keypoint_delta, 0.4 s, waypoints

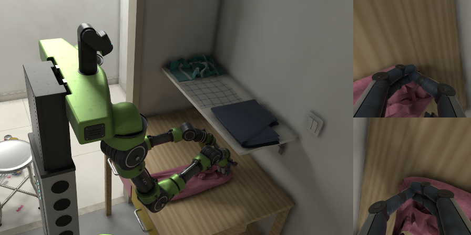R 391 1293 1396, 38 90 20, -55 39 -74, 0, tips 0 -4 143, 12 5 145, -12 5 145. L 323 1293 1514, 39 90 20, 91 -40 1, 0, tips 0 2 141, 12 -2 144, -12 -6 145. Base. Camera 2104, 6 58 81, 99 -10 0

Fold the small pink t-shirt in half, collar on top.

R514500508498501509474512478t500484503i500514502m500514502 L501501500500500500499499500t500486492i500511494m500514493 B500500500
